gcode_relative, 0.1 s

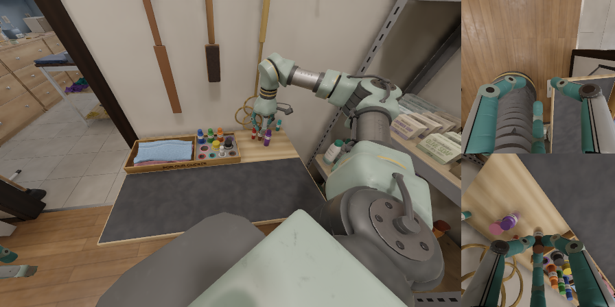R 451 -471 139, 0 0 -100, 14 99 0, 14, tips 0 -14 146, 13 7 146, -13 8 146. L 390 300 145, 18 1 -98, 98 1 18, 48, tips 0 32 147, 27 -16 147, -28 -16 147. Base. Head -36 46. Camera 90 -48 545, 56 -40 -72, -58 -81 0

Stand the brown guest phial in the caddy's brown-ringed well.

T1 G91 G1 X3.6 Y11.0 Z0.2 A0.0 B0.0 C0.0 S0.0
T2 G91 G1 X0.0 Y0.0 Z0.0 A0.0 B0.0 C0.0 S48.0
